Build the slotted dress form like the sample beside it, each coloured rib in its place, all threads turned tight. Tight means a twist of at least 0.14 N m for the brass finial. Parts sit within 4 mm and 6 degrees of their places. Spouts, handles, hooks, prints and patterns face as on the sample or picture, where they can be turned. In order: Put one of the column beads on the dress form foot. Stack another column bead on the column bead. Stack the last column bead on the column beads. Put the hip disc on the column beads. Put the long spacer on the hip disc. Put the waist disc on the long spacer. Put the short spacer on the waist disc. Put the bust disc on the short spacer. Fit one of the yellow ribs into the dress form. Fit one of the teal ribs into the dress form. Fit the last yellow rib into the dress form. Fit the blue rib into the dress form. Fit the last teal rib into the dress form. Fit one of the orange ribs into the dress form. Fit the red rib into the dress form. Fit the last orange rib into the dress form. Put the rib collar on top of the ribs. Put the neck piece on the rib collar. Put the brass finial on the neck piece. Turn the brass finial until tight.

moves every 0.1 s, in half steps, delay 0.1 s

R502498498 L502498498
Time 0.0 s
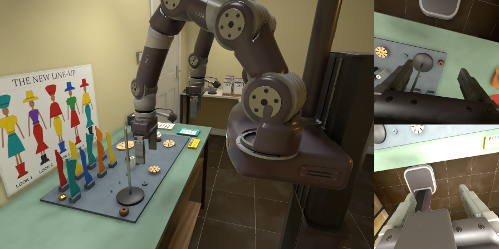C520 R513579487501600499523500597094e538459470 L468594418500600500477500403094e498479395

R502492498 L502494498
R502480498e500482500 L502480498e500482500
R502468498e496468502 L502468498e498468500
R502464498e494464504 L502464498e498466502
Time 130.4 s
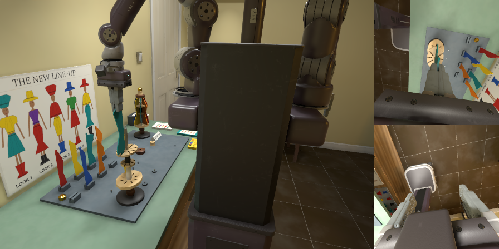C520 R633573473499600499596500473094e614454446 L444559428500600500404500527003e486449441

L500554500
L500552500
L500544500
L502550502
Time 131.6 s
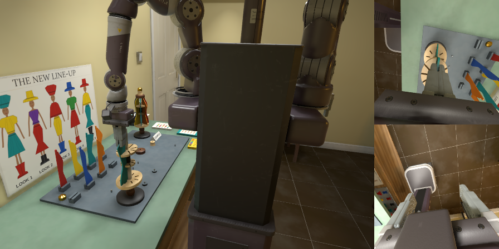C520 R633572473499600499596500473094e614454446 L444591429500600500404500526003e463467434

L502502500
hold
hold
L500500500500500500510
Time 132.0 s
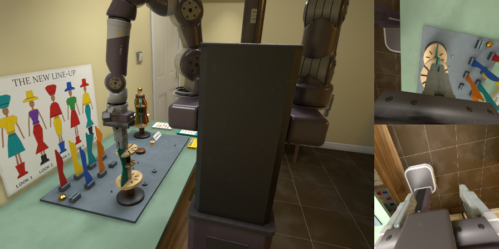C520 R633573473499600499596500473094e614454446 L444592428500600500404500526003e462468434

L500500500500500500507
hold
hold
L502492502
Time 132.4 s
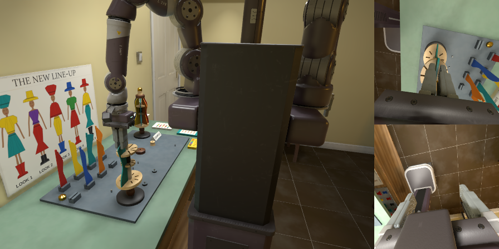C520 R633572473499600499596500473094e614454446 L444592428500600500404500526010e462468434

L502480502
L500462500
L498444500
L490442506
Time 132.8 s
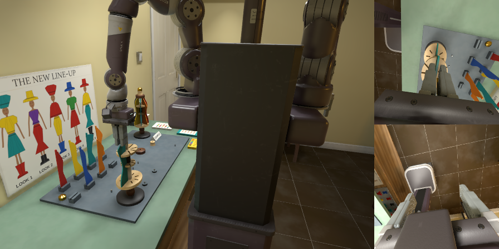C520 R633572473499600499596500473094e614454446 L444588429500600500404500526010e465465435

L473456515
L455480524
L441500530
L433514536
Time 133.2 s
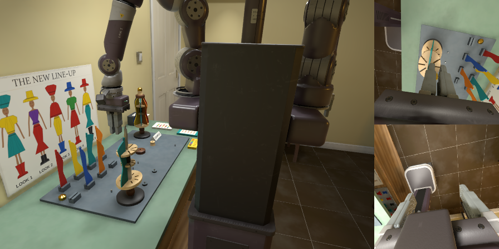C520 R633573473499600499596501473094e614454446 L438579431500600500404500526010e468460438

L426520543
L428520548500508500500
L434518546500518500500
L436516546502530502522
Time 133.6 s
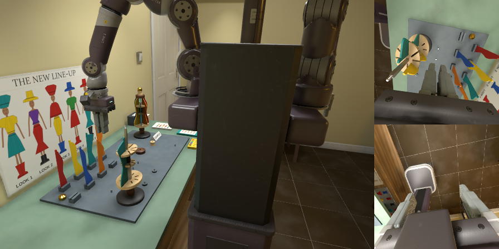C520 R633572473499600499596501473094e614454446 L423582440501600500404501528010e458466443

L434518550502538502500
L436518550502536502500
L442518546500526502500
L448516542
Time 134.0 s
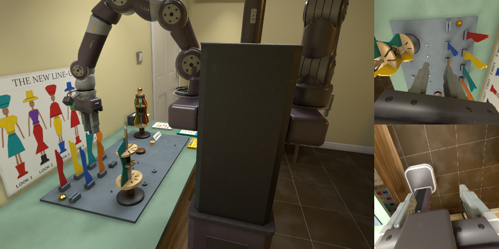C520 R633572473499600499596501473094e615454446 L409586450501600500414501550032e449473449

L453514540502496502500
L452516542502482502500
L446520546500468502500
L446522548500464502500
